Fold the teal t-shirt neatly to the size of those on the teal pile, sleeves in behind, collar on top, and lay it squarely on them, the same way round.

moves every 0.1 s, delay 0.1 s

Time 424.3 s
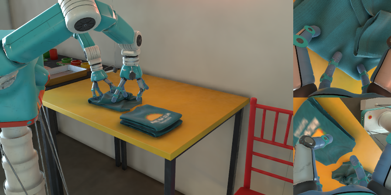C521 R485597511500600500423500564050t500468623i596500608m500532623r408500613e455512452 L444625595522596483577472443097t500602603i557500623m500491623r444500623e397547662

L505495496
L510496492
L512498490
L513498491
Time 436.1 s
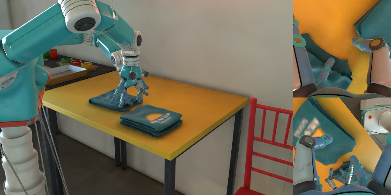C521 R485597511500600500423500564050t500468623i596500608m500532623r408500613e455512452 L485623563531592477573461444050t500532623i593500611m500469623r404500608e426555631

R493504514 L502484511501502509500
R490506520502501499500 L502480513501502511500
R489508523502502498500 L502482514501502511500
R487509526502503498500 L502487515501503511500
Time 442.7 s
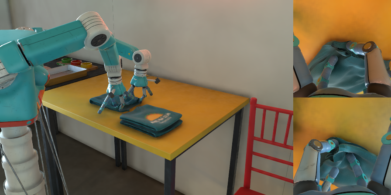C521 R467629559505599510439495579023t500483622i596500609m500519622r406500610e455531496 L487629584488599498569507428028t500521623i596500608m500479623r404500609e431559618

Ri493500505r506500505 Lt500490496i495500504m500514494r507500505
Ri494500504r506500505 Lt500494498i495500504m500510497
Ri495500504m500496499r505500504 Li495500504r505500504
Rt500502499i494500504 Lt500498500i495500504r506500504
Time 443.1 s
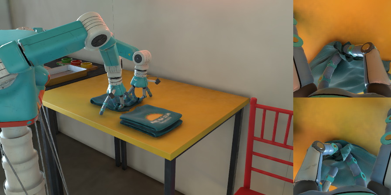C521 R467629559505599510439495579005t500490619i588500615m500509618r412500615e455531497 L487629584488599498569507428007t500512620i591500613m500491618r411500614e431559618

Rt500502500m500497499r503500502 Lt500497499i494500504m500503499
Ri495500503m500496499 Li494500504m500503499r506500504
Rt500503500i495500503 Lt500497499i495500503m500504499r506500503
Rt500503499i495500503 Li495500503r506500503
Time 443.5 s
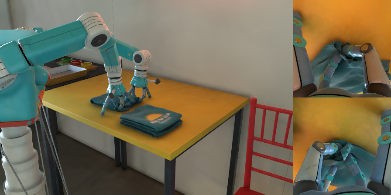C521 R467629559505599510439495579004t500491620i583500618m500509619r416500618e455531497 L487629584488599498569507428004t500511620i585500617m500493618r416500618e431559618

Rm500495498 Lr506500503
Rt500502499i498500501m500497499 Lt500498500i496500502m500502500r505500502
Rt500501500m500499500 Lt500499501m500500501r503500502
Rt500500501i500500499m500500501r497500498 Lt500500501i498500501m500498502r499500500
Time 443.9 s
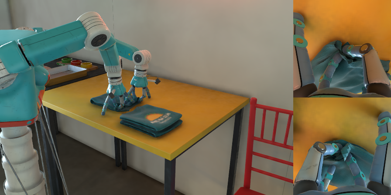C521 R467629559505599510439495579004t500491620i579500620m500509619r417500619e455531497 L487629584488599498569507428004t500511621i582500619m500493619r424500621e431559618

Rt500499501i501500499m500501501r496500497 Li499500500m500497502r495500498
Ri503500498m500502502r495500496 Lt500501501i503500498r493500496
Rt500499501i505500497r494500496 Li505500497m500497502r492500495
Rt500499501i507500496m500503502r493500495 Lt500501501i507500496m500497502r492500495
Ri507500496r492500494 Li507500496r493500495
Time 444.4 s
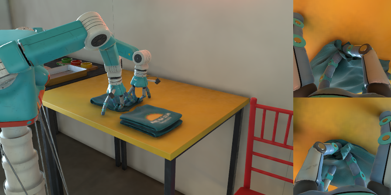C521 R467629559505599510439495579007t500489622i583500618m500509620r414500617e455531497 L487629584488599498569507428007t500512622i585500617m500491621r416500617e431559618

Ri507500496 Li505500496r494500496
Ri505500496m500504502r495500496 Lt500497500i502500498m500504498
Ri504500497 Lt500496500i502500498m500505497r495500496
Ri504500497r496500497 Li502500498m500505497
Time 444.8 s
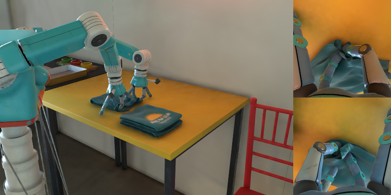C521 R467629559505599510439495579008t500489622i591500613m500510621r409500613e455531496 L487629584488599498569507428005t500511622i588500615m500492620r409500613e431559618

Lt500496500i502500498m500505498
Rt500499500r498500498 Lt500495499r497500497
Ri502500498 Lt500494498i502500498m500504498r496500497
Lt500494497i502500498m500505497
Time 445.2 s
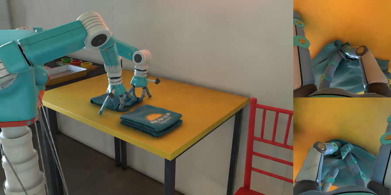C521 R467629559505599510439495579009t500488623i594500611m500510621r406500610e455531496 L487629584488599498569507428002t500508623i587500616m500493620r406500610e431559618

Lt500494497
Li502500498r498500498
Rt500501500
Li502500498
Lr498500498
Li502500499
Rt500504500i502500498m500497500r498500498
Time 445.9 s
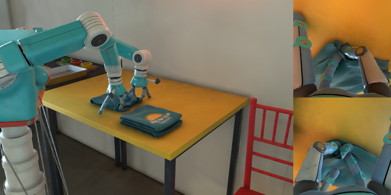C521 R467629559505599510439495579009t500488623i595500610m500510621r405500610e455531496 L487629584488599498569507428001t500508623i584500618m500493620r401500606e431559618

Rm500496498 Lr498500498
Rt500504499m500496498
Rt500506498m500495498 Li502500499r498500498
Rt500506498
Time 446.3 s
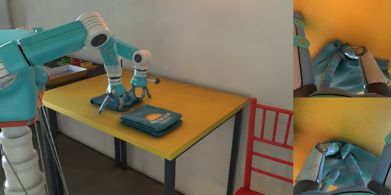C521 R467629559505599510439495579004t500491623i596500608m500508620r403500608e455531497 L487629584488599498569507428001t500508623i586500617m500493620r399500604e431559618

Rt500506498 Li502500498
Rt500506498
hold
Li502500498
Li502500499
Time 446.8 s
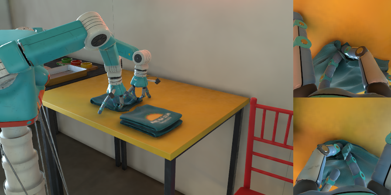C521 R467629559505599510439495579003t500492623i597500608m500509621r403500608e455531496 L487629584488599498569507428001t500508623i584500618m500493620r398500603e431559618

hold
hold
R498497500 L499496501
R498493500 L498492501i502500499
R498490501t500505497 L498489501
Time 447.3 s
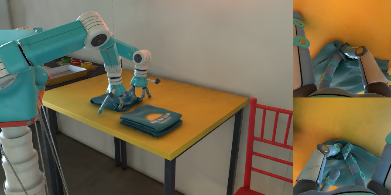C521 R467628559505599510439495579003t500493623i597500608m500509621r403500608e455530496 L487628584488599498569507428001t500508623i586500617m500493620r398500603e431558619

R497487501 L498487501i502500498
R497486501 L497486501
R497486501 L497486501i502500498
R498488501 L498487501i502500498
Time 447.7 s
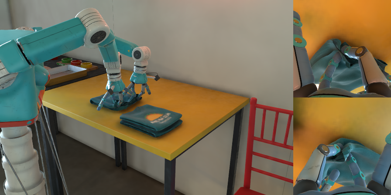C521 R466624559505599510439495579003t500493623i597500608m500509621r403500608e454527496 L486623585488599498569507428001t500507623i587500616m500493620r398500603e431555621

R498490500 L498490500i504500497
Li504500497
R499497500 L499497500i505500496
hold
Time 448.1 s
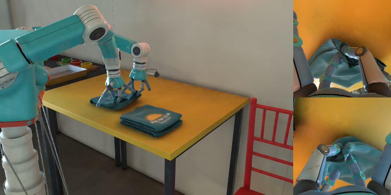C521 R465621560505599510439495579003t500493623i597500608m500509621r403500608e454526495 L486621585488599498569507428001t500507623i591500613m500493620r398500603e430554622

Li504500497
Li504500497
R498495501 L498495500i503500497
R497488501 L497488501i502500498
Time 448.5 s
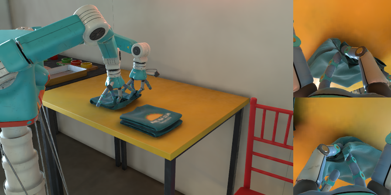C521 R465621560505599510439495579003t500493623i597500608m500509621r403500608e454526495 L486620585488599498569507428001t500507623i596500609m500493620r398500603e430554622

R496482501 L496482502i502500498
R495481501 L495480501i501500499
R495481501 L495481501
R496481502 L496481502
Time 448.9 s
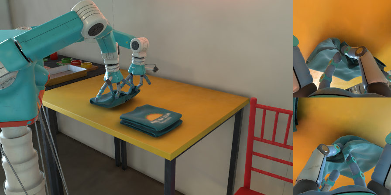C521 R464613560505599510439495579003t500493623i597500608m500509621r403500608e452521494 L484613586488599498569507428001t500507623i597500607m500493620r398500603e429549624

R495481502 L496480502
R495481501 L495481501
R495481501 L495481501
R496481502 L495481501
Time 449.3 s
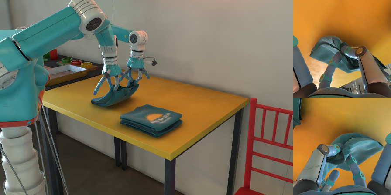C521 R462605561505599510439495579003t500493623i597500608m500509621r403500608e450517493 L483605587488599498569507428001t500507623i597500607m500493620r398500603e428545626

R496481502 L496481502
R496481501 L496481502
R496481501499500499500 L496481501499500500500
R496481500498500498500 L496480500498500498500
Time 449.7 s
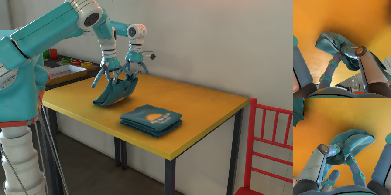C521 R461598562505599510439496579003t500493623i597500608m500509621r403500608e448513492 L482598587488599498569507428001t500507623i597500607m500493620r398500603e427541628

R497481500497500498500 L497480500498500497500
R497480500497500498500 L498480500498500497500
R497481500497500498500 L498480500497500497500
R497481500497501497500 L497481500497499497500
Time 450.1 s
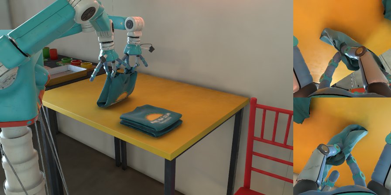C521 R460590562508600505439501580003t500493623i597500608m500509621r403500608e445509493 L481590587492600494570501428001t500507623i597500607m500493620r398500603e424537631

R497480500497501497500 L497480500497499498500
R497480500497500497500 L498480499498500498500
R498481499497500498500 L498480499498500497500e494489504
R498481499497500498500 L497480500497500497500
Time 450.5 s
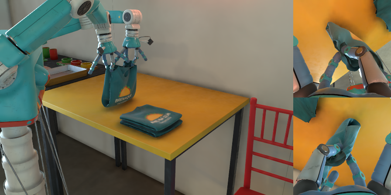C521 R460582562512599501440507580003t500493623i597500608m500509621r403500608e442505494 L480582587496599490570496429001t500507623i597500607m500493620r398500603e422533633

R497480500497501497500 L497480500497500497500
R497480500497501497500 L498480500497499497500
R497480500497500497500 L498480500497499497500
R498481500497500498500 L497481500498500497500
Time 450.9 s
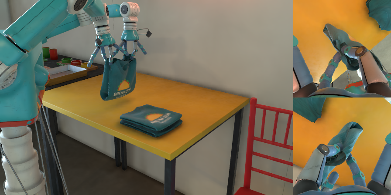C521 R459574562516599496441513580003t500493623i597500608m500509621r403500608e438502495 L480574587500599485570489430001t500507623i597500607m500493620r398500603e420530635

R498485500498500498500 L497485500498500498500
R498492499 L498491499
hold
hold
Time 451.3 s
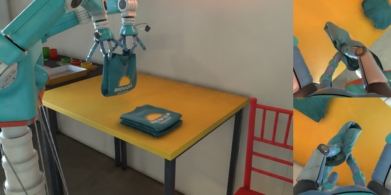C521 R459571562517598494441515579003t500493623i597500608m500509621r403500608e437501496 L479570587502599484570487430001t500507623i597500607m500493620r398500603e419529636

hold
hold
hold
hold
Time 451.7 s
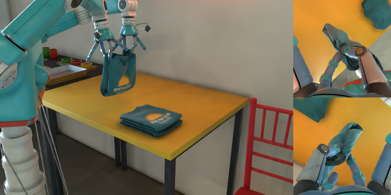C521 R459571562517598494441515579003t500493623i597500608m500509621r403500608e437501496 L479570587502599484570487430001t500507623i597500607m500493620r398500603e419529636

hold
hold
hold
hold
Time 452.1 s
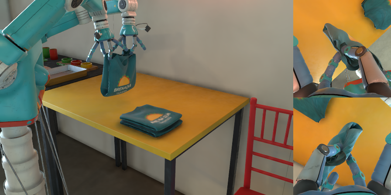C521 R459571562517598494441515579003t500493623i597500608m500509621r403500608e437501496 L479570587502599484570487430001t500507623i597500607m500493620r398500603e419529636

hold
hold
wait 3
B500500498
B500500488
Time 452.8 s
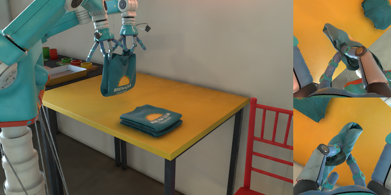C521 R459571562517598494441515579003t500493623i597500608m500509621r403500608e437501496 L479570587502599484570487430001t500507623i597500607m500493620r398500603e419529636

B500500470
R500498499 L500498498 B500499453
R500498498500501500500 B500498442
B500496437
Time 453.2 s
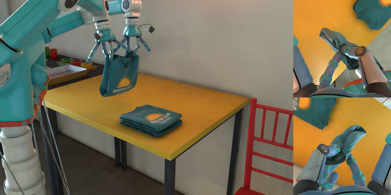C521 R462570551516598492451515586003t500493623i597500608m500509621r403500608e432501488 L486570574500599483561487422001t500507623i597500607m500493620r398500603e431529629

B500494437
B500492443
B500489457
B500487474
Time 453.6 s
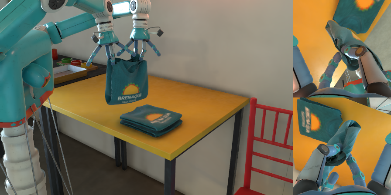C521 R465570536515598489467515593003t500493623i597500608m500509621r403500608e425501478 L492570554497599484547487413001t500507623i597500607m500493620r398500603e448529618

hold
R498498502 L498498502
hold
hold
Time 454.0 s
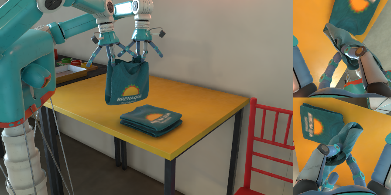C521 R466570535514598489469515594003t500493623i597500608m500509621r403500608e425501478 L493570552497599484546487412001t500507623i597500607m500493620r398500603e450529617

hold
B500500500
hold
hold
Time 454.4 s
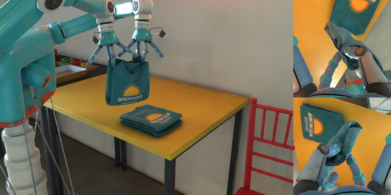C521 R466571534514598489469515594003t500493623i597500608m500509621r403500608e425501478 L494570552497599484546487412001t500507623i597500607m500493620r398500603e450529617

hold
hold
hold
hold
